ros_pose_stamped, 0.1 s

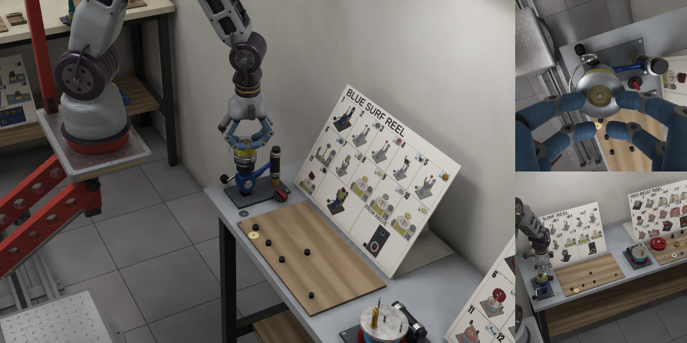R 549 -246 161, -1 1 -100, 97 -26 -1, 30, tips 18 -24 131, 18 23 131, -18 13 130, -18 -14 130. Base. Camera -119 -1538 1105, 39 72 -58, 88 -47 1
pose: {position: {x: 0.5488, y: -0.2460, z: 0.1607}, orientation: {x: -0.794, y: -0.608, z: 0.001, w: 0.005}}
gripper: {position: 0.0303}
thumb: {thumb_x: 0.0180, thumb_y: -0.0236, thumb_z: 0.1312}
index: {index_x: 0.0184, index_y: 0.0228, index_z: 0.1312}
middle: {middle_x: -0.0184, middle_y: 0.0125, middle_z: 0.1301}
ring: {ring_x: -0.0184, ring_y: -0.0135, ring_z: 0.1301}
base: {forward: 0.0000, left: 0.0000, turn_left: 0.000}

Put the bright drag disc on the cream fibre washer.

pose: {position: {x: 0.5488, y: -0.2460, z: 0.1767}, orientation: {x: -0.794, y: -0.608, z: 0.001, w: 0.005}}
gripper: {position: 0.0409}
thumb: {thumb_x: 0.0180, thumb_y: -0.0276, thumb_z: 0.1312}
index: {index_x: 0.0184, index_y: 0.0288, index_z: 0.1303}
middle: {middle_x: -0.0184, middle_y: 0.0248, middle_z: 0.1306}
ring: {ring_x: -0.0184, ring_y: -0.0248, ring_z: 0.1306}
